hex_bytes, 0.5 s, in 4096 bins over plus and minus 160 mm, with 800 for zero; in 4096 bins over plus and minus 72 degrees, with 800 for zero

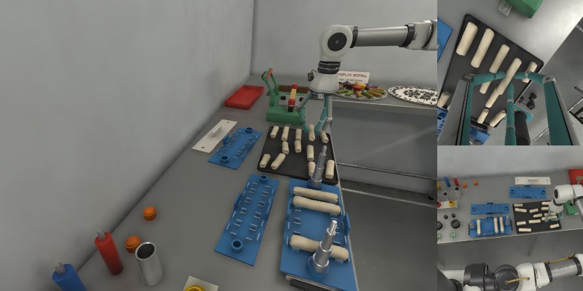R 327 366 693, -1 100 0, 95 0 -31, 21, tips 0 -20 199, 13 9 199, -13 9 199. Base. Camera 414, -1 52 86, 100 2 0

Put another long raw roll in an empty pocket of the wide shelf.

40E7D25C27FD8035EFF7C800800800800800800800800800800800800
